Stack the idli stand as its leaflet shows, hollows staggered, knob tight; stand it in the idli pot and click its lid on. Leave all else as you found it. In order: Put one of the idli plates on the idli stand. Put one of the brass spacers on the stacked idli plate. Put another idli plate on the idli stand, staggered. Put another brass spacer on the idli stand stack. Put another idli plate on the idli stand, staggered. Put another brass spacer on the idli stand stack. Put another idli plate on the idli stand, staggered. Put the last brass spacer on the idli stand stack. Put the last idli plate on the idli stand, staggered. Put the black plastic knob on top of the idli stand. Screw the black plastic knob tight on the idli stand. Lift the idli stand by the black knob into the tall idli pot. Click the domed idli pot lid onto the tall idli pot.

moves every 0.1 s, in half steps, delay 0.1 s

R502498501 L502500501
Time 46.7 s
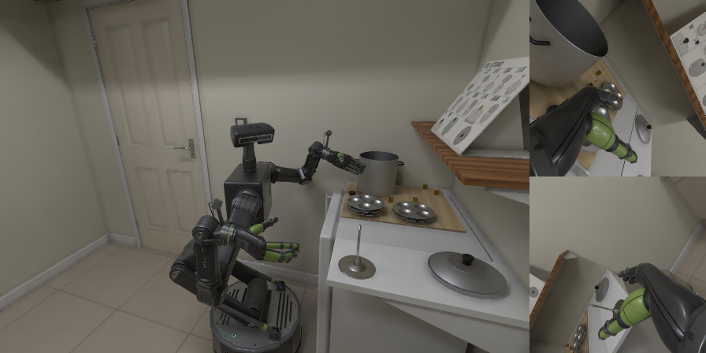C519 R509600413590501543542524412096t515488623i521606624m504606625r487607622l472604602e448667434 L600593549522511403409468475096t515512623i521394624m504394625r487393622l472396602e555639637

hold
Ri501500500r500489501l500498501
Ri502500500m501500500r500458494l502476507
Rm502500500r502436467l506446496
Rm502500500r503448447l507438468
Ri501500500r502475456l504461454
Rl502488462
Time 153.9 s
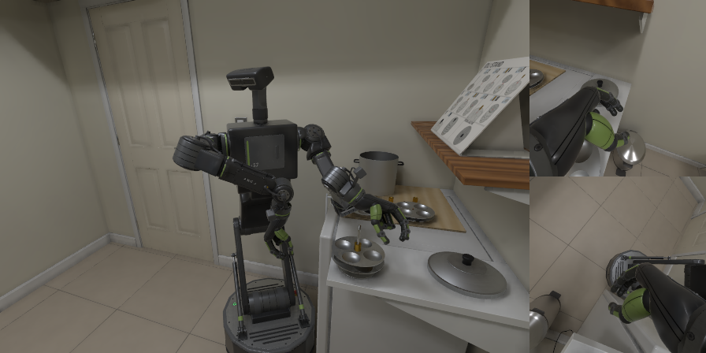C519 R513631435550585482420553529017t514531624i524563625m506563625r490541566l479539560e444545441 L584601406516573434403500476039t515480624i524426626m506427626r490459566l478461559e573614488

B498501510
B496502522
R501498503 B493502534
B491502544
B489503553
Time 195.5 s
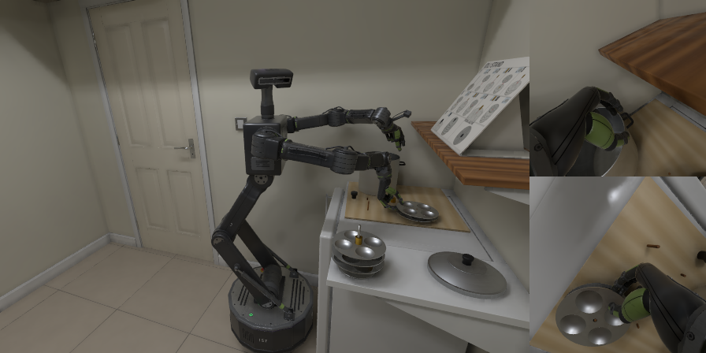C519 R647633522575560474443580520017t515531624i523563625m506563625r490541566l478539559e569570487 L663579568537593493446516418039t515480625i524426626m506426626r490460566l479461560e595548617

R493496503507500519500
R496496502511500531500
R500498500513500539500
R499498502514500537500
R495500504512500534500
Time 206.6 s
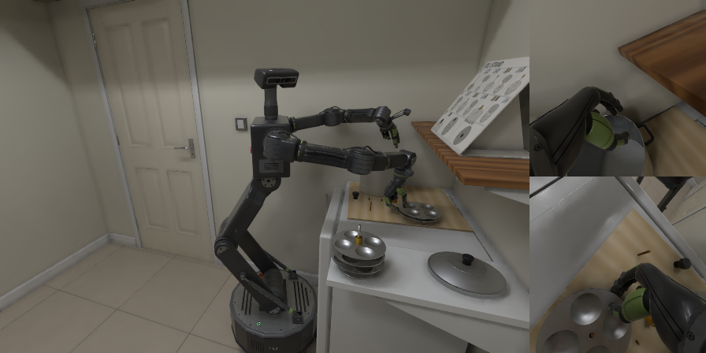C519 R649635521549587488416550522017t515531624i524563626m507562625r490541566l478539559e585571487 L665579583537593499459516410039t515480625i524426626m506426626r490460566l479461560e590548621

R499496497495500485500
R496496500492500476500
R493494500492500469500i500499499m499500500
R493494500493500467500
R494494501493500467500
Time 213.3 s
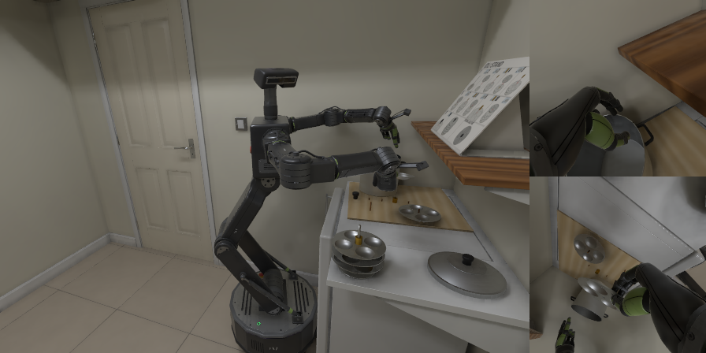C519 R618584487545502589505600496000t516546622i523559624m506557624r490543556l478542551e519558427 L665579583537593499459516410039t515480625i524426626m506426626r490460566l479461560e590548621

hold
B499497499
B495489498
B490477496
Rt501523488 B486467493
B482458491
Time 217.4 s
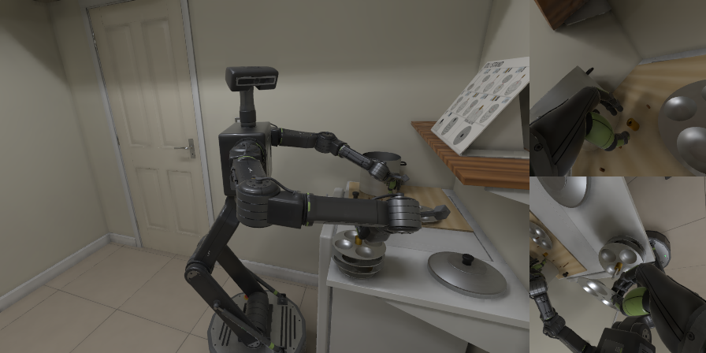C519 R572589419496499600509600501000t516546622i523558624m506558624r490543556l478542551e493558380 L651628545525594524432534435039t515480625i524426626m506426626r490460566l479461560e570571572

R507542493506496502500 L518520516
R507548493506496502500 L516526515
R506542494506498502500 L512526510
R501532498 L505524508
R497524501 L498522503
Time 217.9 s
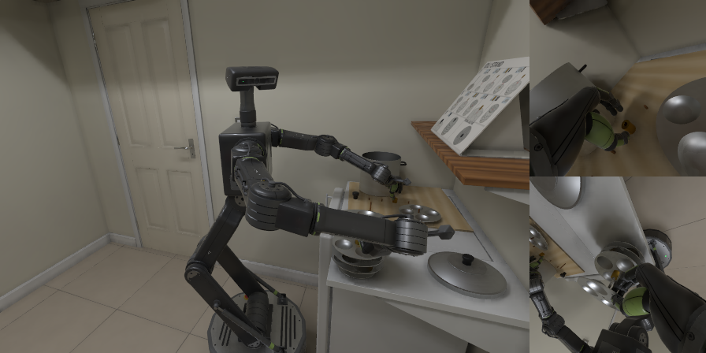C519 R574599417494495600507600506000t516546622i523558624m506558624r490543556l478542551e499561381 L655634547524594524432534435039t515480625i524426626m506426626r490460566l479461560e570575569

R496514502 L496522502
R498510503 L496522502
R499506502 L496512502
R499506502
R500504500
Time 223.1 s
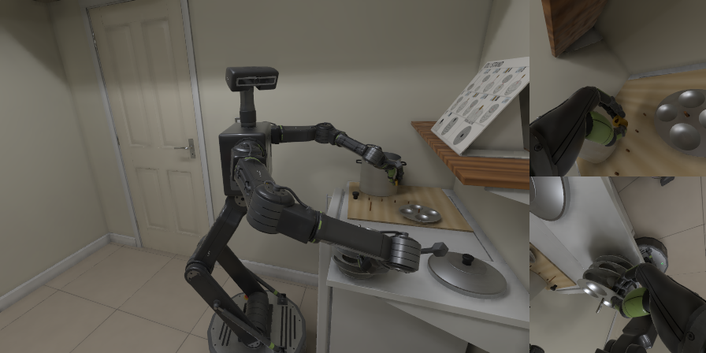C519 R574612417496503600508600497004t516542623i523562624m506561624r490543556l478542551e499563382 L646610534528594516417533454013t514468624i524442625m506437625r490457556l478458551e571560580

R502502468i500496500 L441446418500546504500t500488496e498464503
R499502457m500499500 L437464413501552506500
R495498452t500498500m500498500 L435476409501558506500
R492496452t500493501i500501500m500499500r500500503l500499504 L431490407503560507500
R488496459t500492502i500502501m500500501r500499504l500499503 L429496403503560507500e503494481
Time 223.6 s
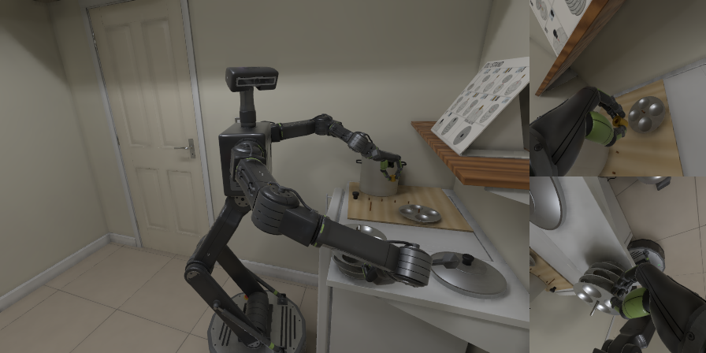C519 R574613406496503600508600497004t515541623i523559624m506562624r490543556l478542551e502564382 L629597510530595504405530497013t514468624i524442625m506437625r490457556l478458551e570551582

R487496473t500493502i500503501m500501501r500498507l501498506 L428500400501560506500t501490497i499503499m500506498e503494476
R490496489t500495501m500501501r500499504l500500503 L428498400502558504500t501488496e504496472
Rm500501500r500501504l500500503 L428498400502558504500t501487496i499504499e505500463
Rr500500502l500500502 L431498399501558506500m500507497e503498457
Rr500500502 L433498403501560506500i499506498
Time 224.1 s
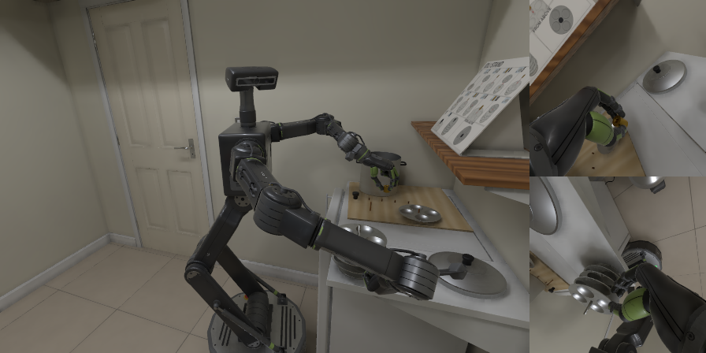C519 R572613400496503600508600497015t515532624i523562625m506562625r490541563l478540557e503565383 L610596482525597491417526549014t514468624i523441625m506437625r490457556l478458551e571550576

L438498411502562504500
Rr500499501l501500501 L440498412502558504500
Rr500499501 L436498407502552504500
L433498403502548501500e493500422
Rr500500501l500499501 L432498405502550501500
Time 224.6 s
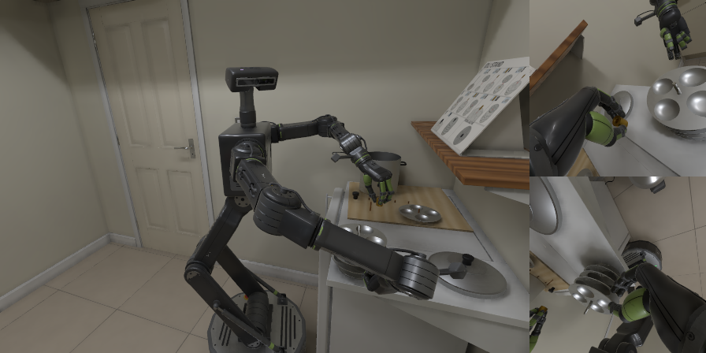C519 R572613400496503600508600497016t515531624i523562625m506563625r490541565l479540559e503565383 L594596458515598484450522584013t514468624i524442625m506437625r490457556l478458551e571550561

Rr500500501 L441496418503546499500
L454496438502536501500
L471498463500524500500
L489498488
hold
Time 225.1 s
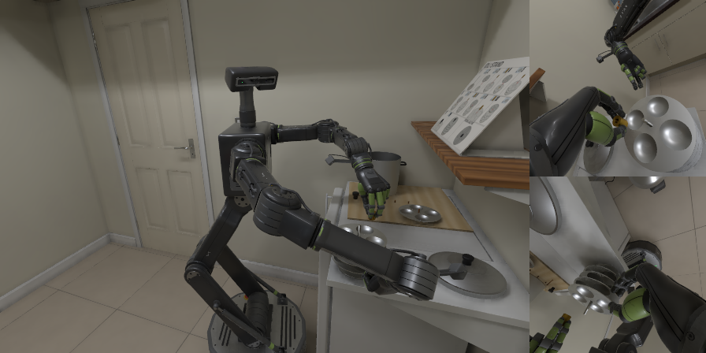C519 R572613400496503600508600498016t515531624i523562625m506563625r490540566l479539560e503565383 L579596436507598482487519597013t514468624i524441625m506437625r490457556l478458551e568553544

hold
hold
hold
R499498502 L476500501499500502500
L457502501498500503500
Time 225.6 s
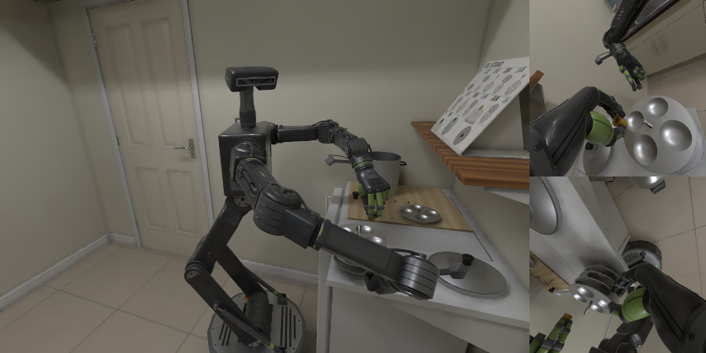C519 R572613400496503600508600497016t515531624i523562625m506563625r490540566l479539560e503565383 L578596435508598481489520597013t514468624i524441625m506437625r490457556l478458551e568554544

L458504502
L467506503499500502500
L480510502
L492514502t500492497i499502499m501505498
L496512502e498504492
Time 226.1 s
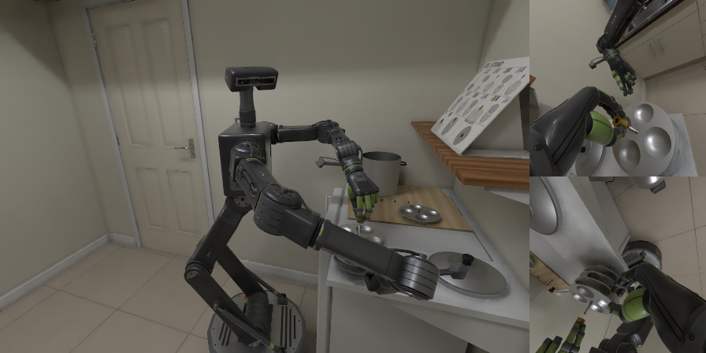C519 R572613400496503600508600497016t515531624i523562625m506563625r490540566l479539560e504565383 L570598435505598480489520597013t514468624i524441625m506437625r490457556l478458551e568554544

L498508503e499504494
L498506503t500489497i500504499e499506494
L498506503t501487496i499505498m499507497e499508494
L498510503t501486496
L496508502t501486496i499506499m499508497
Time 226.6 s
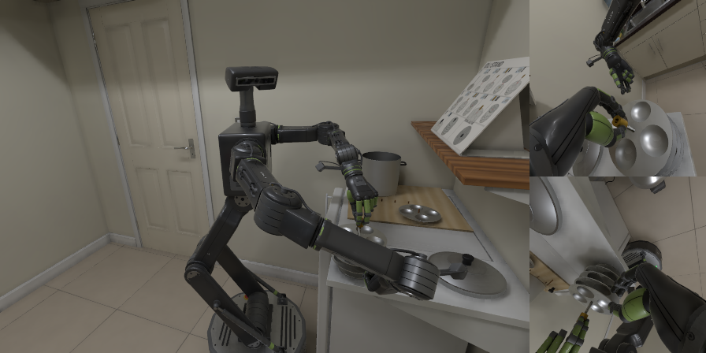C519 R572613400496503600508600497016t515531624i523562625m506563625r490540566l479539560e504565383 L570602434505598480489520597014t514468623i524441625m507437625r490457556l478458551e568555544

L496506502t501485496i499505499m500508497
hold
Le499510494
Lt501488496i499504498m500507497
Lt501490497i500503499m500507498
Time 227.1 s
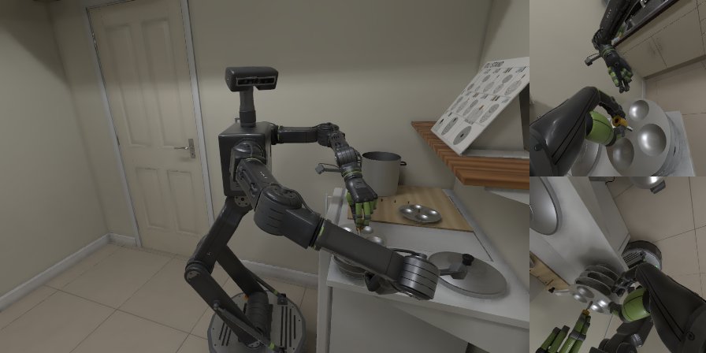C519 R572613400496503600508600497016t515531624i523562625m506563625r490540566l479539560e504565383 L570604434505598480489520597013t514468624i523442625m506437625r490457556l478458551e568557544

L499500502t501491497i500502499m500506498
L498514503
L496530502e498536496
L497532501e497546498
L497526501t501490497e496536495
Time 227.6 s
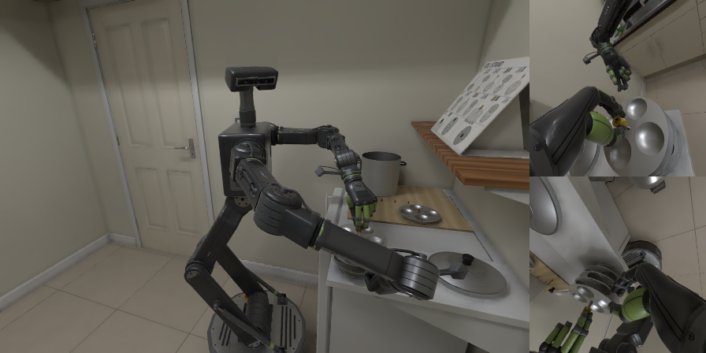C519 R572613400496503600508600497016t515531624i523562625m506563625r490540566l479539560e504565383 L570607434505598480488520597014t514468624i524442625m507437625r490457556l478458551e568561544

L496514502t501489497e497518493
Le498504492
L496498502t502488497i499503500m499507498
hold
R493494503498502499500 Lt501491498i499502499m500505498
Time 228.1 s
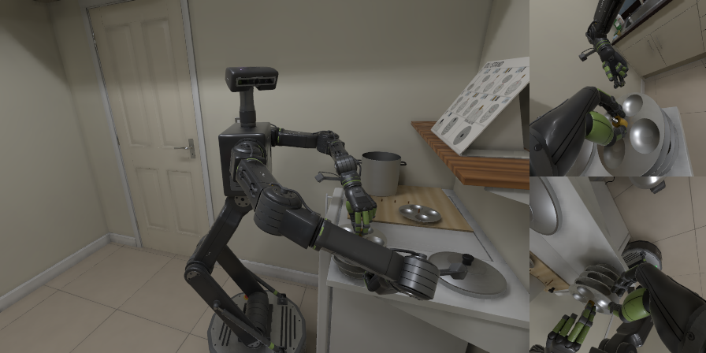C519 R572613400496503600508600497016t515531624i523562625m506563625r490540566l479539560e504565383 L570611434505598480488520597014t514468624i524442625m507437625r490457556l478458551e568565544

R479484503492512502500 Lt500497499i500501499m501502499
R461470506482526505500 Lt499501500i500499500m501499500
R444456510473538509500 Lt500503500i500497500m500496500
R433448512467544510500 Lt500505500i500494500m500495500
R433448512467546510500 Lt501511500i500487500m500489500r500502504l501502502
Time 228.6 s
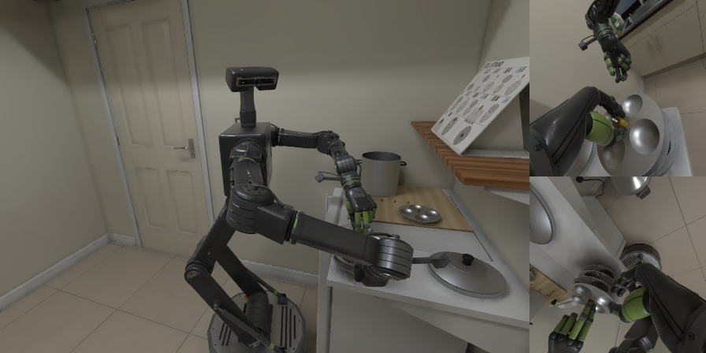C519 R567609400509512599505599488016t515531624i523562625m506563625r490540566l479539560e484560379 L570611434505598480488520597016t514470624i524441625m507437625r490457556l478458551e568565544

R439452514467544510500 L505496503t501509500m500492500r500501504l500501503
R453462510475536510500 L527486505t501505500i500492500m500495500r500502507l501502506
R467472507484526506500 L545470507t500501500r500500504
R482484505491512504500 L529454507r500500504l500500503
L497442501i500499500r500500502l500500502
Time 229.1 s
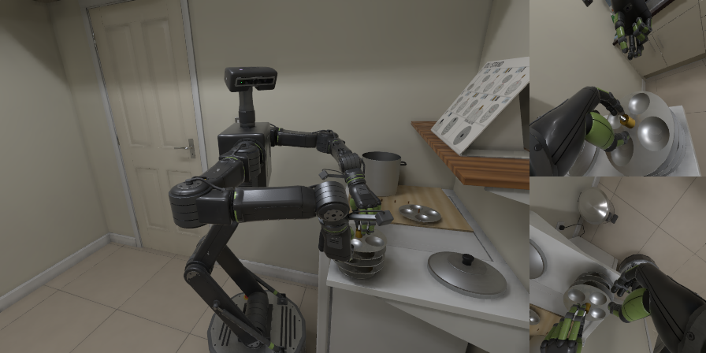C519 R553598401544539581487592463016t515531624i523562625m506563625r490540566l479539560e457558383 L573609435505598480488520597038t515480624i524428625m507426625r490459561l479460556e568564544

L471444498500500500500r500500502l500500502
L460454496e497466493
L472474499r500501501
L489490502r500501501
hold
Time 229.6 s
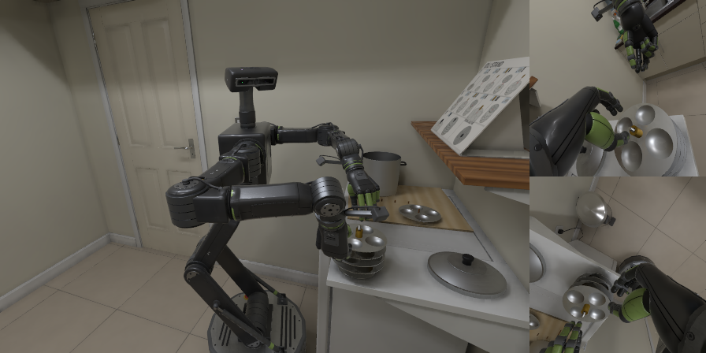C519 R552598401546541579485591461016t515531624i523562625m506563625r490540566l479539560e456559383 L570597434505598480489520597038t515480624i524427625m507426625r490459565l479460559e568557544

hold
B500500501
B503504510
B507512526
R502498508500500500500 B511520543
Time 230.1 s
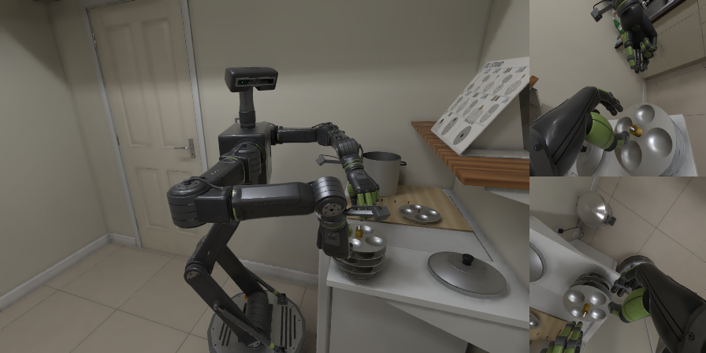C519 R553598402545541579485591461016t515531624i523562625m506563625r490540566l479539560e458559384 L570596435505598481488520597038t515480624i524427625m507426625r490460566l479460559e568557546

R506496513 B513526555
R505496510 B515529562
B515529561
B514525554
B511519542
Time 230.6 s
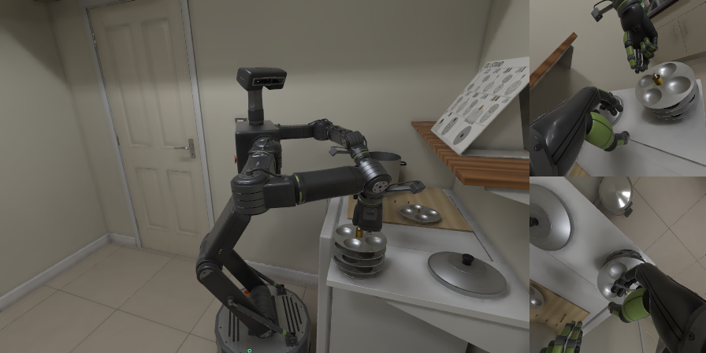C519 R580597431530541586493591459016t515531624i523562625m506563625r490540566l479539560e493559396 L591596467509598481470520593038t515480624i524427625m507426625r490460566l479460559e568557577

B506512526
hold
hold
hold
hold
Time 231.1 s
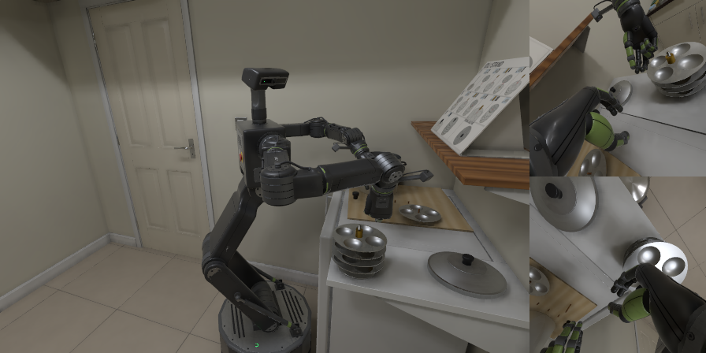C519 R592598448520541589497591459016t515531624i523562625m506563625r490540566l479539560e506559403 L599596485511598483460520590038t515480624i524427625m507426625r490460566l479460559e565557589

hold
hold
hold
L496496500
hold
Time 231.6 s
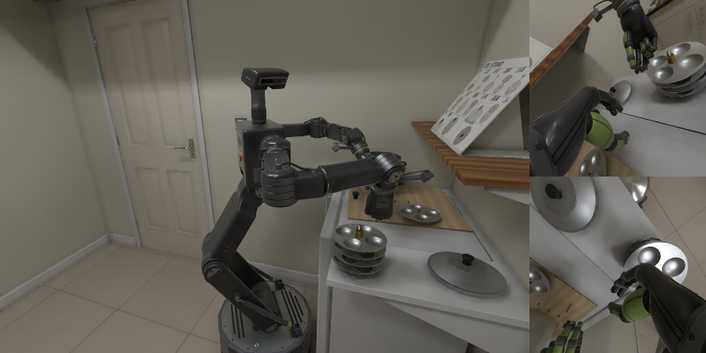C519 R592598449521541589497591459016t515531624i523562625m506563625r490540566l479539560e506559403 L600596485510598482460520590038t515480624i524427625m507426625r490460566l479460559e565557589

hold
R513506517496506502500 L493498529
R530518538491514506500 L486498560
R547528556485524512500 L481498590
R560534566481530514500 L477498604
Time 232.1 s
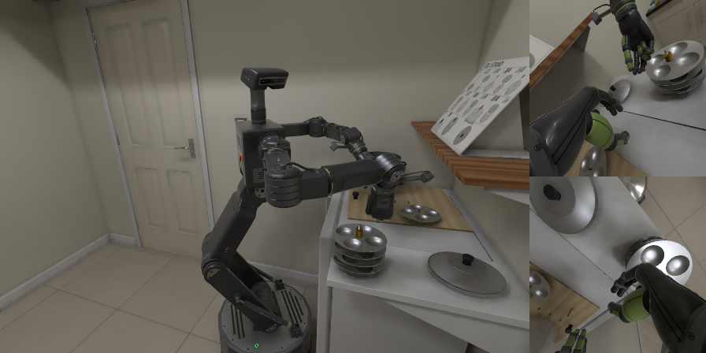C519 R595600452524544587493590457016t515531624i523562625m506563625r490540566l479539560e510558403 L598596490511598483460520590038t515480624i524427625m507426625r490460566l479460559e565557596

R568540576481532514500 L476498605e478498598
R571544578480536516500 L478498595e475494584
R574544578480536516500 L482498574
R574544578479536515500e633508563 L484498551
R574544578479536515500 L490498527
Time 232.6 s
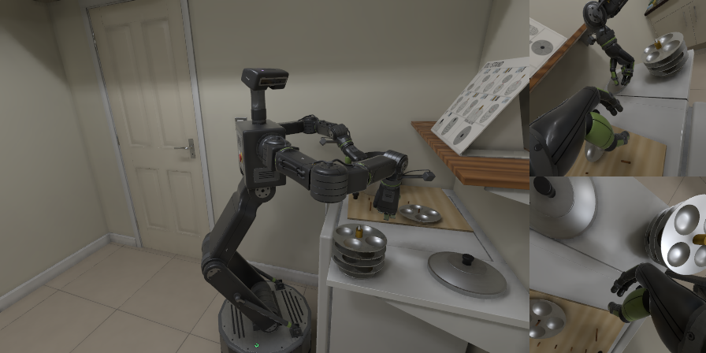C519 R615612472540561568465579449016t515531624i523562625m506563625r490540566l479539560e541561410 L593596516512598482460521589038t515480624i524427625m507426625r490460566l479460559e559557620

R574542580480536516500
R572546581480536516500
R573544579479536515500
R565538572481532514500
R553530562485526512500 L496498502499500502500
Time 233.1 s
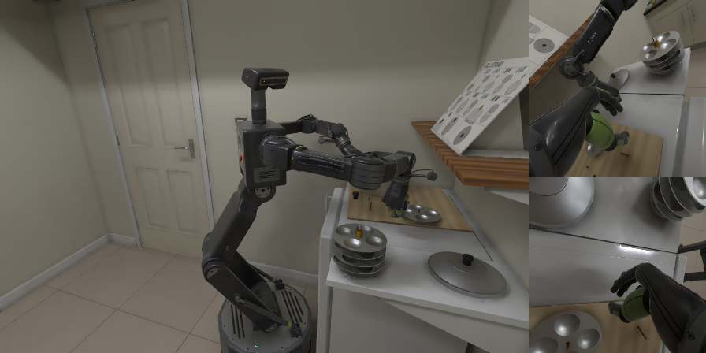C519 R637625492547579540437562452016t515531624i523562625m506563625r490540566l479539560e573564437 L592596519511598483461520590038t515480624i524427625m507426625r490460566l479460559e558557623

R536520544490518508500
R522512528493512503500 L497496501500500500500
R510504514
hold
R497498501500500500500
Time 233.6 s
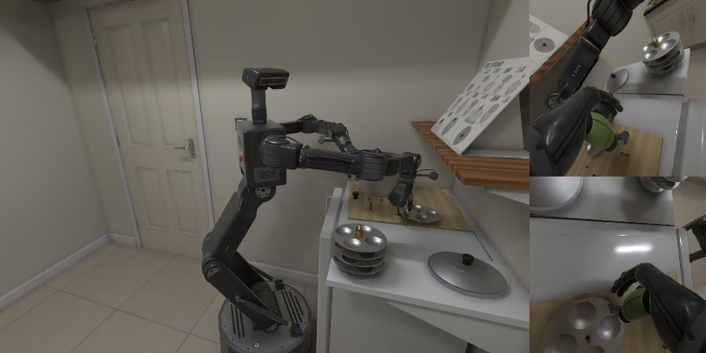C519 R646631502546585526426553458016t515531624i523562625m506563625r490540566l479539560e583567458 L592596519510598483461520590038t515480624i524427625m507426625r490460566l479460559e558557623

R497498501
hold
hold
hold
R504516509499498502500
R513534517498496503500
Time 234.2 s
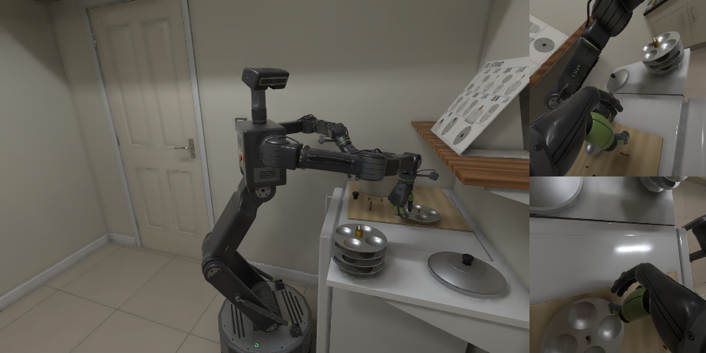C519 R646631502546585526426553458016t515531624i523562625m506563625r490540566l479539560e583567458 L592596519510598483461520590038t515480624i524427625m507426625r490460566l479460559e558557623

R516532520498496503500
R515518517
R511506512500498500500
R505500508 L496498500
R502496504
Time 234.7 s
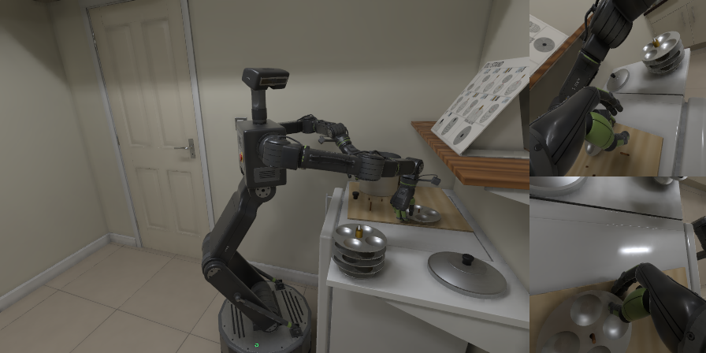C519 R651638506543586526426550456016t515531624i523562625m506563625r490540566l479539560e585570468 L593596519510598483460520590038t515480624i524427625m507426625r490460566l479460559e558557623

R502496504500500496500
R501496503507500485500
R496496500512500477500i501500500
R493494496515500472500
R493494496518500471500
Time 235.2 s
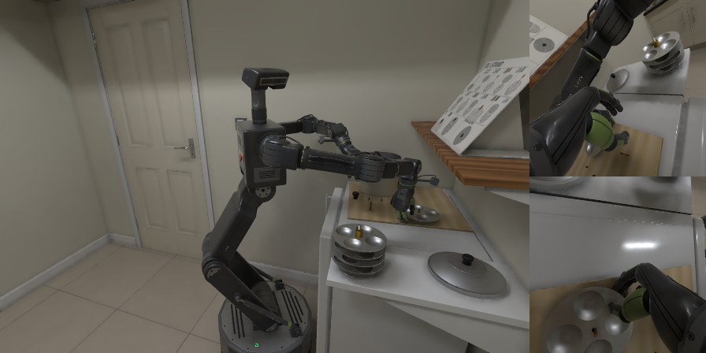C519 R652638507551581530431559458017t515531624i523563625m506563625r490540566l479539560e584570462 L592596519510598482461520590038t515480624i524427625m507426625r490460566l479460559e558557623

R492494497518500471500
R493494500517500473500
R498494503513500480500
R501494506508500488500
R503494507
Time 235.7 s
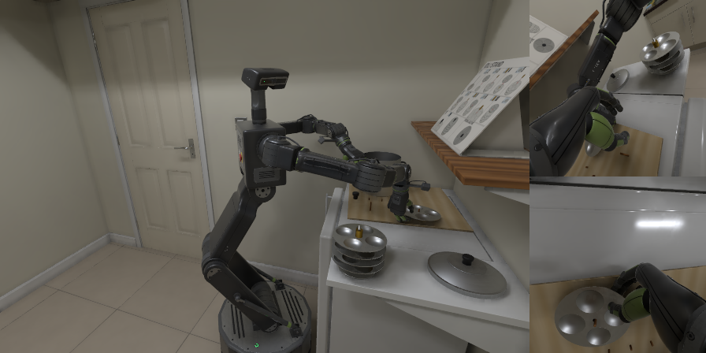C519 R652636506568560541448580469017t515531624i524563625m506563625r490540566l479539560e578572447 L592596519510598483461520590038t515480624i524427625m507426625r490460566l479460559e558557623

R504496505
hold
R499496502
hold
hold
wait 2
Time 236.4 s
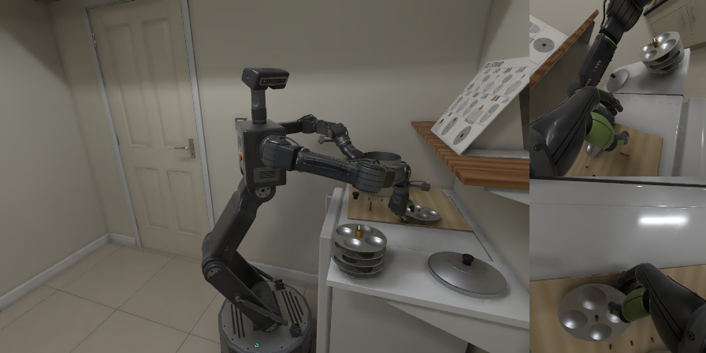C519 R653635507569559542450581470017t515531624i524563626m506563625r490540566l479539560e578572447 L592596519510598483461520590038t515480624i524427625m507426625r490460566l479460559e558557623

Rm499499500
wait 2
R500496504501500498500t500505500i499494500m500495500
R502496504502500497500m501500500
R499500502i500494500
R494504498t500504500i500499500
R493504500t500504500
